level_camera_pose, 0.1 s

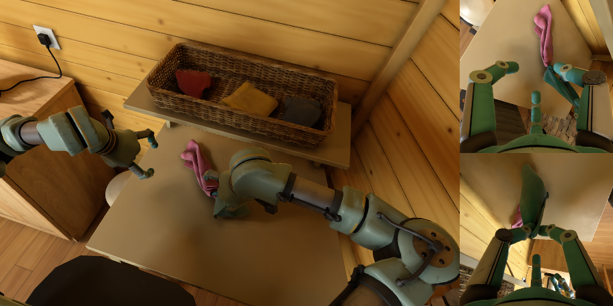R 45 624 353, -11 93 35, -88 7 -47, 45, tips 0 -9 147, 5 7 145, -63 37 146. L -185 593 435, 30 86 40, 52 -50 69, 65, tips 0 40 147, 35 -20 146, -35 -20 146. Base. Camera 874, 6 79 61, 100 -7 0
R511656338489593535412507453045t500500500i500500500m500500500 L454648359530586540552450569065t500500500i500500500m500500500 B500500500

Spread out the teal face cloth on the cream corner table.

R509644335490596526415506447030t500505497i498495498 L454648359530586540552450569064
